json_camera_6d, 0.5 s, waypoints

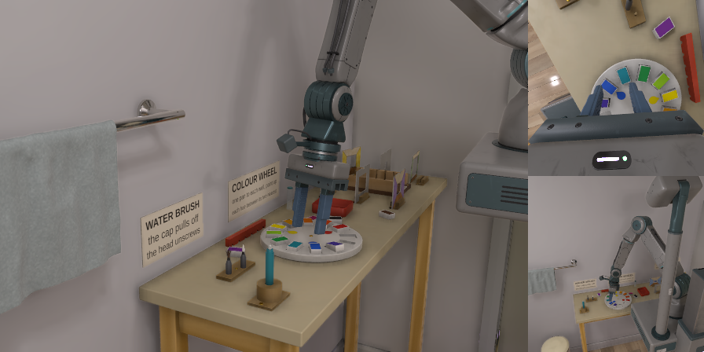R 82 87 1031, -15 98 13, -70 -19 69, 43. Base. Camera 402, 1 -97 -25
{"arm": {"position": [0.082, 0.087, 1.031], "rotation": [-0.697, -0.011, -0.717, -0.703, -0.192, 0.685], "gripper": 0.043}, "base": [0.000, 0.000, 0.000]}

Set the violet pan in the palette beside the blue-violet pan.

{"arm": {"position": [-0.038, 0.098, 1.031], "rotation": [-0.322, 0.202, -0.925, -0.946, -0.099, 0.308], "gripper": 0.043}, "base": [0.000, 0.000, 0.000]}
